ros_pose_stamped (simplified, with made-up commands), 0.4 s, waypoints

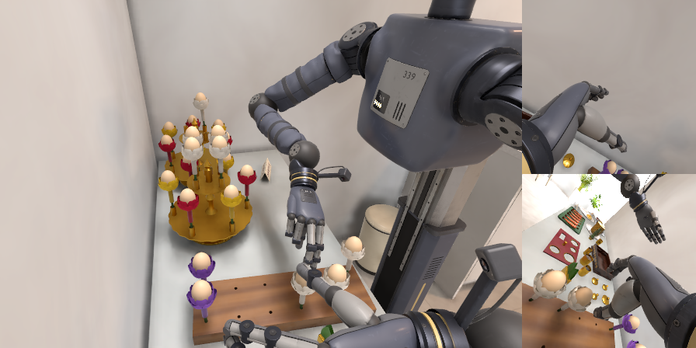R 335 111 219, 25 33 -91, 16 91 38, 78, tips 15 0 125, 24 93 126, 6 94 125, -10 40 66, -22 39 60. L 479 323 407, 54 -83 -16, -84 -53 -10, 96, tips 15 12 123, 21 -106 124, 4 -106 125, -13 -107 122, -28 -104 102. Base. Camera 554 507 691, -24 -81 -53, -96 26 3
right_pose: {position: {x: 0.3347, y: 0.1107, z: 0.2194}, orientation: {x: 0.102, y: 0.972, z: 0.183, w: 0.111}}
right_gripper: {position: 0.0778}
right_thumb: {thumb_x: 0.0153, thumb_y: 0.0004, thumb_z: 0.1246}
right_index: {index_x: 0.0237, index_y: 0.0929, index_z: 0.1258}
right_middle: {middle_x: 0.0062, middle_y: 0.0936, middle_z: 0.1252}
right_ring: {ring_x: -0.0099, ring_y: 0.0404, ring_z: 0.0658}
right_little: {little_x: -0.0217, little_y: 0.0391, little_z: 0.0595}
left_pose: {position: {x: 0.4788, y: 0.3231, z: 0.4068}, orientation: {x: 0.649, y: -0.396, z: 0.587, w: 0.279}}
left_gripper: {position: 0.0960}
left_thumb: {thumb_x: 0.0151, thumb_y: 0.0120, thumb_z: 0.1231}
left_index: {index_x: 0.0211, index_y: -0.1056, index_z: 0.1242}
left_middle: {middle_x: 0.0040, middle_y: -0.1062, middle_z: 0.1253}
left_ring: {ring_x: -0.0126, ring_y: -0.1069, ring_z: 0.1215}
left_little: {little_x: -0.0281, little_y: -0.1044, little_z: 0.1022}
base: {forward: 0.0000, left: 0.0000, turn_left: 0.000}

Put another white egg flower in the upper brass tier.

right_pose: {position: {x: 0.3265, y: 0.1189, z: 0.1921}, orientation: {x: 0.074, y: 0.973, z: 0.190, w: 0.104}}
right_gripper: {position: 0.0777}
right_thumb: {thumb_x: 0.0153, thumb_y: 0.0005, thumb_z: 0.1246}
right_index: {index_x: 0.0237, index_y: 0.0936, index_z: 0.1257}
right_middle: {middle_x: 0.0061, middle_y: 0.0941, middle_z: 0.1260}
right_ring: {ring_x: -0.0101, ring_y: 0.0404, ring_z: 0.0656}
right_little: {little_x: -0.0214, little_y: 0.0392, little_z: 0.0595}
left_pose: {position: {x: 0.4787, y: 0.3224, z: 0.4071}, orientation: {x: 0.649, y: -0.396, z: 0.587, w: 0.279}}
base: {forward: -0.0001, left: -0.0001, turn_left: 0.000}
